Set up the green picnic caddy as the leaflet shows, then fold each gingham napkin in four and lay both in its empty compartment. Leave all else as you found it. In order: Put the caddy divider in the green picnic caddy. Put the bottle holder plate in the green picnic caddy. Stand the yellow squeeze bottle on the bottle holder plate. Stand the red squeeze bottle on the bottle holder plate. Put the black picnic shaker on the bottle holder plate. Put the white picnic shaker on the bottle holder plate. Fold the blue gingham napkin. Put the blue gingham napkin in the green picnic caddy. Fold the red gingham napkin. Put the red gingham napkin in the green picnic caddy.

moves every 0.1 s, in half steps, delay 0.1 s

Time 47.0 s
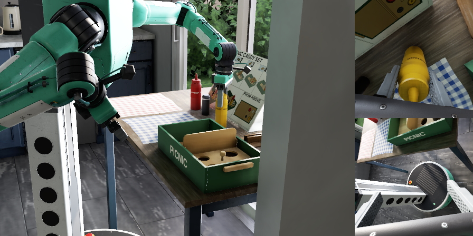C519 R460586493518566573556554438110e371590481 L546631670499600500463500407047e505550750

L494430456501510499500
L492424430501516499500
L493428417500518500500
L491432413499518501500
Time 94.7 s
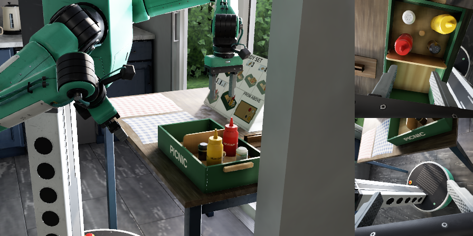C519 R460586492518566573556554438110e371590481 L534596574500600500408500460056e538517664

hold
B498502503
B493507512
B486515526
B479523540
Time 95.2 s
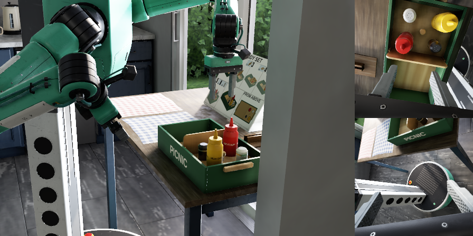C519 R462587496515566574558555440110e374590483 L533596580500600500410500457056e533517672

B472530552
B466535562
B461539569
B458542575
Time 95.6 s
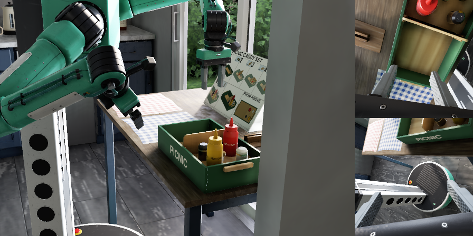C519 R469586523501566575568554451110e384590493 L524596618500600500419500441056e508517707

B458542576
B458542576
B460540572
B464536565
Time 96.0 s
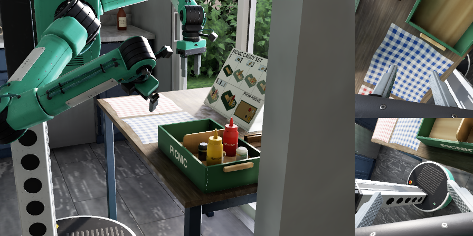C519 R471586551487566574576554465110e395590507 L506596655500600500432500427056e469517743

B469532557
B476526545
B483518532
B490510518
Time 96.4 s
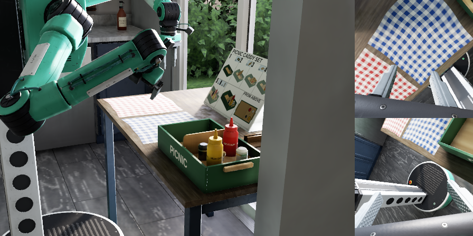C519 R468586574476566571581554477110e400590517 L487595682500600500444500417056e441517761

hold
hold
hold
L496498502
